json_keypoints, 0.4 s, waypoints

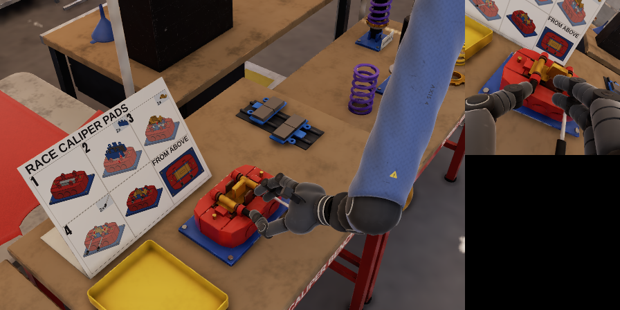R 728 92 126, 86 5 -51, 27 -89 37, 30, tips 0 -27 177, 15 25 178, -15 26 178. Base. Camera 220 689 1000, 52 -52 -68, -72 -69 -2
{"arm": {"points": [625.5, 86.4, 187.2, 721.4, 114.7, 116.3, 735.1, 70.3, 134.7], "thumb": [0.0, -26.8, 176.6], "index": [15.2, 25.2, 178.2], "middle": [-15.2, 26.1, 178.3]}, "base": [0.0, 0.0, 0.000]}

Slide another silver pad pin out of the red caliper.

{"arm": {"points": [643.4, 104.7, 160.4, 739.1, 133.9, 89.8, 753.1, 89.7, 107.9], "index": [15.2, 24.9, 178.2], "middle": [-15.2, 25.9, 178.4]}, "base": [0.0, -0.1, 0.000]}
